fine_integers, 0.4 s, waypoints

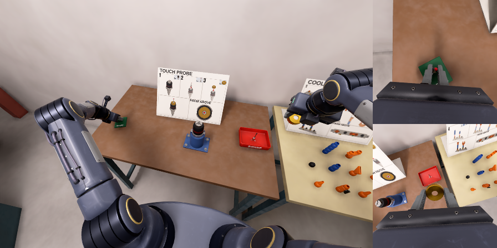R 456 -293 359, 46 -11 -88, -29 -96 -3, 45. L 594 541 32, 52 -13 -84, -24 -97 0, 12. Base. Head 10 50. Camera 48 15 743, 63 11 -77, 18 -98 0
45574,-29291,35870,29736,-4533,7500,4545,59404,54080,3156,29296,-3544,8538,1250,0,0,0,1814,8798

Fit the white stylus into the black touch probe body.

45576,-29283,35903,29742,-4537,7508,3350,59251,53355,6212,29254,-3656,8517,0,0,-13,-1,1814,8798
